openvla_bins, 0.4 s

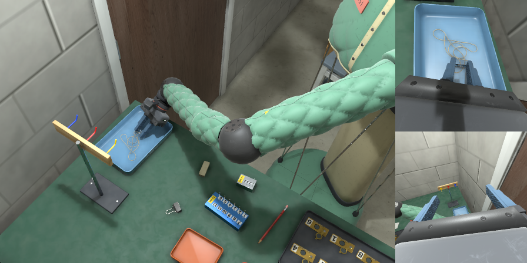R -53 -476 1049, -76 64 -9, -63 -71 30, 110. L -217 -1 1485, -60 73 32, -58 -68 46, 25. Camera 1254, 1 -56 -83

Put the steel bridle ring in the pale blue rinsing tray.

128 128 128 128 128 128 255 128 128 128 128 128 128 121
